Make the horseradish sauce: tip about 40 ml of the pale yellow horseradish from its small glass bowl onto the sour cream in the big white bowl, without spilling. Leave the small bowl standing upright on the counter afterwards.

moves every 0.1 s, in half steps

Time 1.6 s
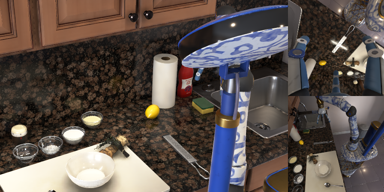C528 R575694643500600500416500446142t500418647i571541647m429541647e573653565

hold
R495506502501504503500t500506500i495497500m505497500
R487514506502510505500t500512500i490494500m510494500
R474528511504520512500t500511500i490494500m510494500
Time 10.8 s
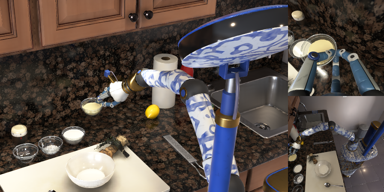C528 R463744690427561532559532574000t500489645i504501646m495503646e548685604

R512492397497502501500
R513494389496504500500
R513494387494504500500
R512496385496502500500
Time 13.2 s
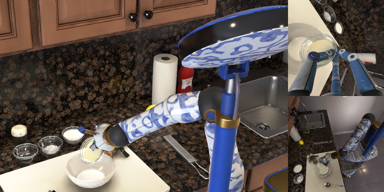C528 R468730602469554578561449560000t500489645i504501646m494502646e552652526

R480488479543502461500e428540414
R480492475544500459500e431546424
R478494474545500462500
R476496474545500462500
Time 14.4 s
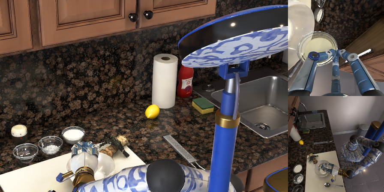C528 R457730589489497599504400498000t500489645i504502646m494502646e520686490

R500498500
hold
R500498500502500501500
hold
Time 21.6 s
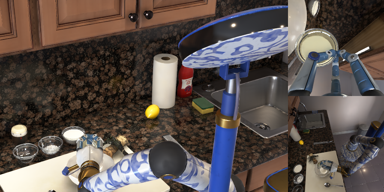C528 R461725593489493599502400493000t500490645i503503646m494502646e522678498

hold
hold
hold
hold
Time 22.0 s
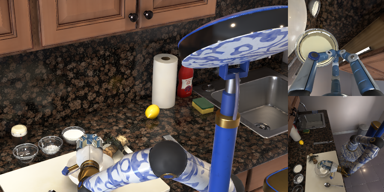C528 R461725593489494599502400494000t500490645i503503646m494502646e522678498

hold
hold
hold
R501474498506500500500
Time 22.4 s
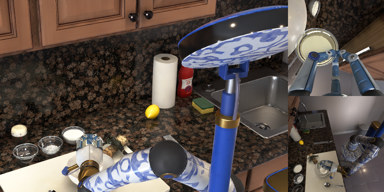C528 R461725593489493599502400494000t500490645i503503646m494502646e522678498

R501360487541500499500e528486487
R500282477570500497500e536484479
R500450489531500491500e493516484
R496646509482502485500e448550491
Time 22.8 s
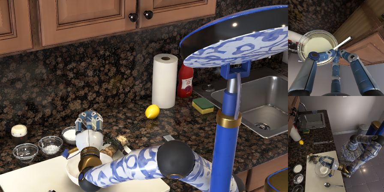C528 R461707591488472595497404471000t500490645i503503646m494502646e526676496

R496546505504504491500e474530490
R503358486540502501500e525486490
R508456497508500501500e511490500
R501644515464500495500e471532493
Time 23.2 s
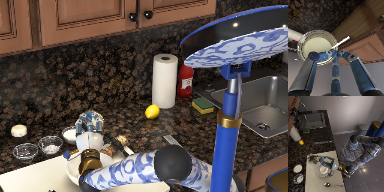C528 R462708591488469594494405468000t500490645i503503646m494502646e524679495

R493564506486500497500e487532478
R502356484536500505500e529492479
R509392488524500505500
R501614513469500497500
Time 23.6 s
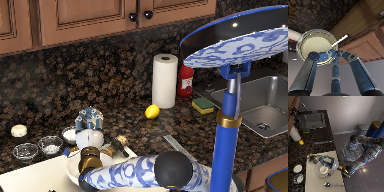C528 R462702591489465593495407464000t500490645i503503646m494502646e524681492

R494612510474500496500
R501396487527500502500e520484499
R507386488526500504500
R504600512474500496500
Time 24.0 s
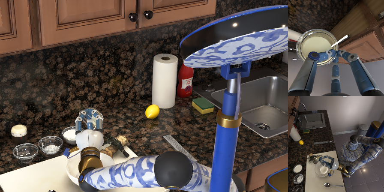C528 R462702591489465593495407464000t500490645i503503646m494502646e524681492

R494610510474500496500
R498396489526500504500e519482501
R507386488526500504500
R505598510474500496500
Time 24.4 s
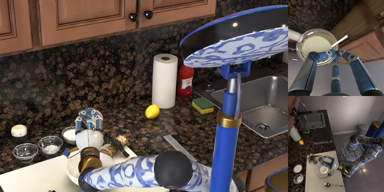C528 R462703591488465593495407464000t500490645i503503646m494502646e524681492

R494608510474500496500
R500398489526500504500e518486498
R508388490526500504500e523476500
R505600510474500496500e481508510
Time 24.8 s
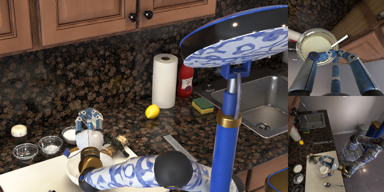C528 R462702591488465593495407464000t500490645i503503646m494502646e524681492

R494608510474500496500
R498396489526500504500
R507386488526500504500e525480497
R505600510474500496500e481508510
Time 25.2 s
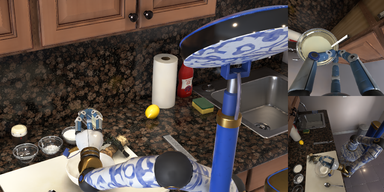C528 R462702591488465593495407464000t500490645i503503646m494502646e524681492

R495610513474500496500
R500396489528500504500
R507386488526500504500e525480497
R503598510472500496500e482506512
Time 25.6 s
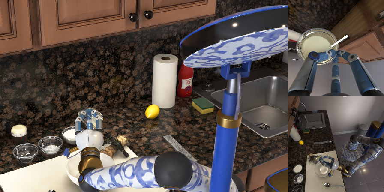C528 R462702591488465593495407464000t500490645i503503646m494502646e524681492

R496608511474500494500e478514507
R500396489528500504500e519488495
R507386488526500506500e525480497
R505600510472500496500e482510508
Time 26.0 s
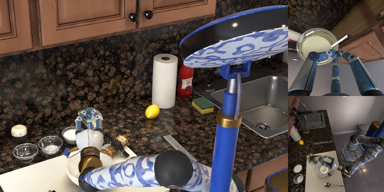C528 R462702591488465593495407464000t500490645i503503646m494501646e524680492

R495696519452500492500e459530512
R498614510472502496500
R504526501
hold
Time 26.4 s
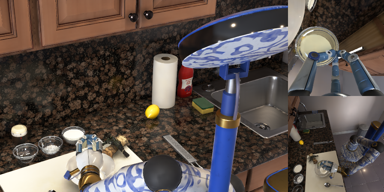C528 R461725593488483598492402482000t500490645i503503646m493501646e519685493

hold
hold
hold
hold
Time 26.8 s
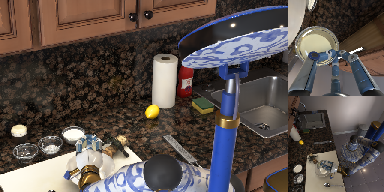C528 R461725593488483598492402482000t500490645i503503646m493501646e519685493

hold
R501362487540500502500
R501270475569500503500e536482479
R503438486528500494500e504506489
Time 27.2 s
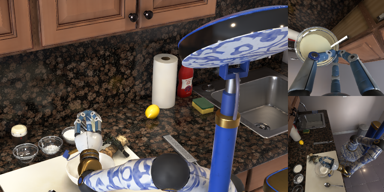C528 R461697590488458590493410457000t500490645i503503646m493502646e523682491

R498644510477502487500e462540498
R495544502500502494500e481524493
R504356484542500503500e521486491
R508456495508500501500e511490500
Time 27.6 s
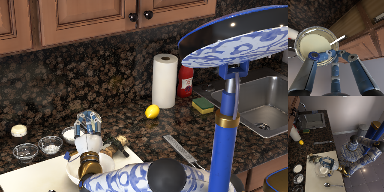C528 R461697589488454588490413452000t500490645i503503646m493502646e521685490

R501642513464500495500e476520508
R494542504493500497500e491508501
R503354486536500505500e526478495
R508454497507500503500e511488500
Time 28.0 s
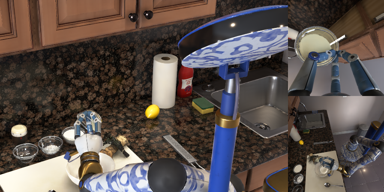C528 R462697589488454588490413453000t500490645i503503646m493501646e521685490

R499642513464500495500e474520507
R494542504493500497500e491508501
R503354486536500505500e526478495
R508454497507500503500e511488500
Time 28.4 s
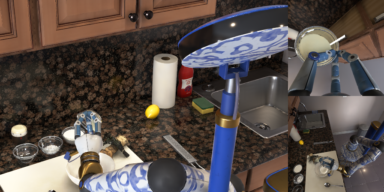C528 R462698589488454588490413452000t500490645i503503646m493501646e521685490

R499640513464500495500e476518508
R495540502493500497500e493508502
R503354486536500505500e526478495
R508456497507500503500e511488500
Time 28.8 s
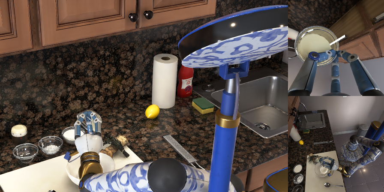C528 R462698589488454588490413452000t500490645i503503646m493501646e521685490

R499640513464500495500e476520508
R495540502493500497500e493508502
R503354486536500505500e526478495
R508456497508500501500e511488500
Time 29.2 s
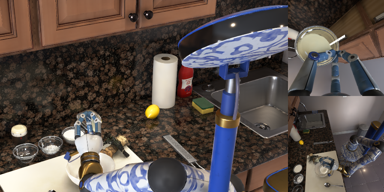C528 R462698589488454588490413452000t500490645i503504646m493501646e521685490

R499640515464500495500e474520507
R494540504493500497500e491508501
R503354486536500505500e526478495
R508454495507500503500e513488501
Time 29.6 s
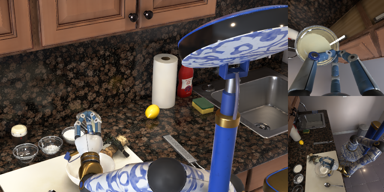C528 R462698589488454588490413452000t500490645i502504646m493501646e521685490

R499640513464502495500e476518508
R494540504493502497500e491508501
R503354486536500505500e526478495
R507456494507500503500e513486501
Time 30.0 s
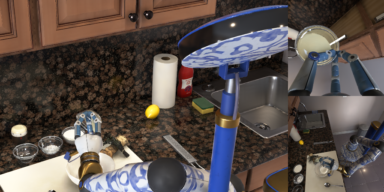C528 R462698589488454588490413452000t500490645i502504646m493501646e521685491

R499640513464500495500e476518508
R494540504493500497500e492508499
R503354486536500505500e526478493
R508456497508500501500e511488500
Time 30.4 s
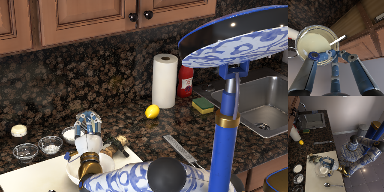C528 R462698589488454588490413452000t500490645i502504646m493501646e521685491

R499640513464500495500e476518508
R495540502493500497500e493508502
R503354486536500505500e527478496
R508456497507500503500e511488500
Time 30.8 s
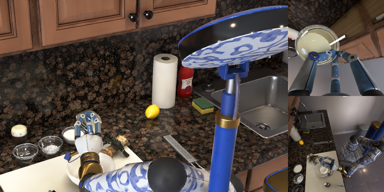C528 R462698589488454588490413452000t500490645i502504646m493501646e521685491

R499640513464500495500e474518507
R495540502493500497500e491508501
R503354486536500505500e527478496
R508454497507500503500e511488500
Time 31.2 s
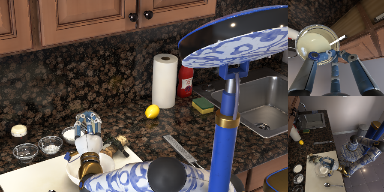C528 R462698589488454588490413453000t500490645i502504646m493501646e521684491

R499640513464500495500e476518506
R494540504493500497500e491508501
R503354486536500505500e528478494
R508454497507500503500e511488500
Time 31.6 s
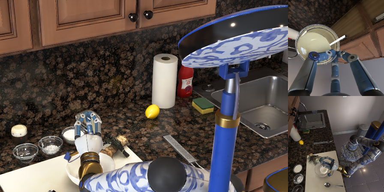C528 R462698589488454588490413453000t500490645i502504646m492501646e521684491

R499662515458500492500e470522510
R494678517456502492500
R502572507480502497500
R504508501494500500500
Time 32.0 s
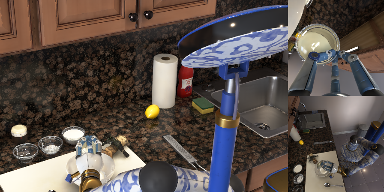C528 R461726592487476596486405474000t500490645i501504646m492500646e516689492

hold
hold
hold
hold
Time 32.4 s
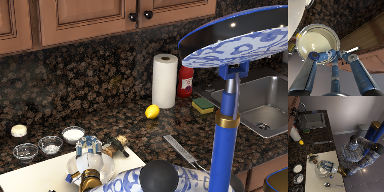C528 R461726592487476596486404475000t500490645i501504646m492500646e517688492

hold
R504360478539500504500e531478486
R509266465564500507500e549460489
R511436489522500500500e512484502
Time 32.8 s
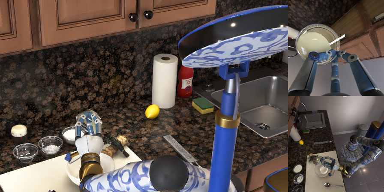C528 R462697588488453588489413452000t500490645i501504646m492501646e522683491

R504642523471500491500e464528510
R497542507497500497500e485516499
R505354476538500506500e529478492
R509454493507500503500e511488500
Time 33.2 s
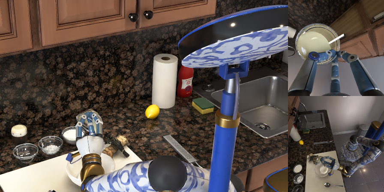C528 R463697588487451586488414450000t500490645i501504646m492500646e522684491

R500642522464500495500e469524509
R493542506493500497500e489512502
R504354478536500505500e530476494
R509454493507500503500e513488501
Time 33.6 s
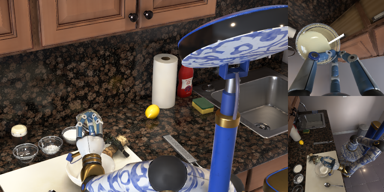C528 R463697588487451586488414450000t500490645i501504646m492500646e522684491

R498642521464500495500e469524509
R493542506493500497500e489510502
R504352478536500505500e530474494
R508454495507500503500e513486501
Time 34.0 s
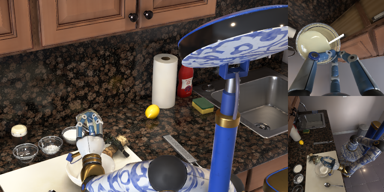C528 R463697588487451586488414450000t500490645i501504646m492500646e522683491

R498640523464502495500e469524509
R493542506493502497500e490510503
R505354476536500505500e533474493
R509454493507500503500e513486499
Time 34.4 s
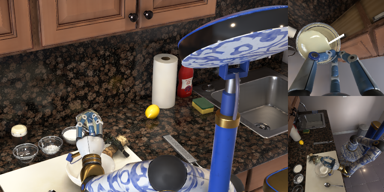C528 R463698588488451586488414450000t500490645i500504646m492500646e522684491

R498640521464500495500e469522509
R493540506493500497500e490508503
R504352478536500505500e533474493
R508454495507500503500e513488499
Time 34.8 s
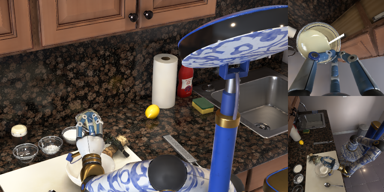C528 R463697588488451586488414450000t500491645i500504645m491500646e522683491

R498640521464500495500e470530501
R493540506493500497500
R502354477536500505500
R507456492507500503500e513488499
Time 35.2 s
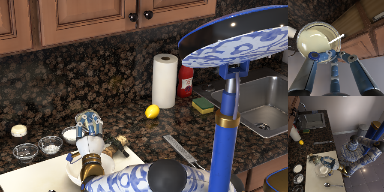C528 R463698588488451586488414450000t500491645i499505645m491500646e521685490

R498640521464500495500e472520513
R493538506493500497500i476481476e492506503
R504352478536500505500e531476493
R509456493508500501500e511488498
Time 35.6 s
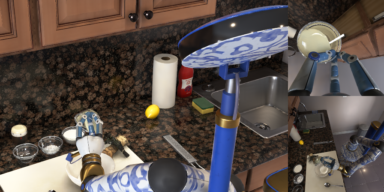C528 R463697588488451586488414450000t500491645i499505645m491499646e522685490

R498640521464500493500e470522510
R493540506493500497500e490508503
R504354478536500507500e531476493
R507454492507500503500e511488498
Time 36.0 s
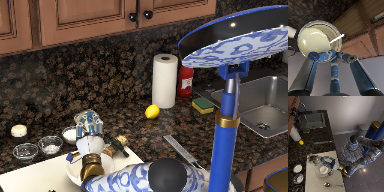C528 R463698588488451586488414450000t500491645i498505645m491499646e522685490

R498640521464500495500e470522510
R493540506493500497500e490508503
R504354478536500505500e530476494
R507454492507500503500e513486501
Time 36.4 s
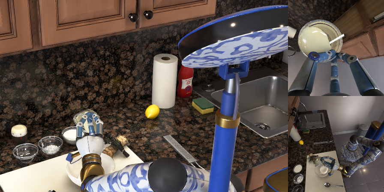C528 R463698588488451586488414450001t500491645i497505644m490498646e522685490

R497662525458500492500e465526512
R492678527456500492500e459532512
R502572511
hold
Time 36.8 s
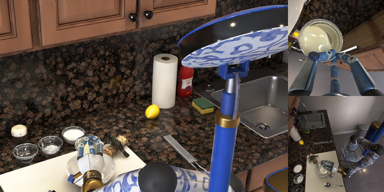C528 R462726592486472595484406470001t500491645i496505644m490498646e516689492

R500498500
hold
hold
hold
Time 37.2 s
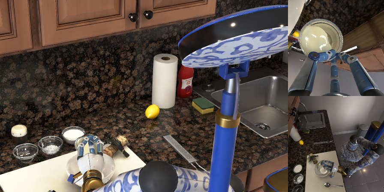C528 R462725592486473595484406471001t500491645i496505644m490498646e516689492

hold
hold
R507362471542500503500e531484482
R515268450573500505500e548468480
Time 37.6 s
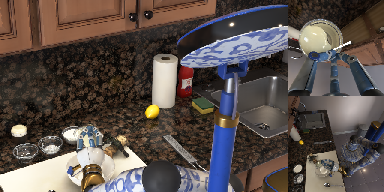C528 R462707588486456589485412454002t500491645i496505644m490498646e519687491

R518430481533500498500e508498497
R508630529483502489500e457542507
R503532510504502495500e482522497
R510352469541502505500e531474491
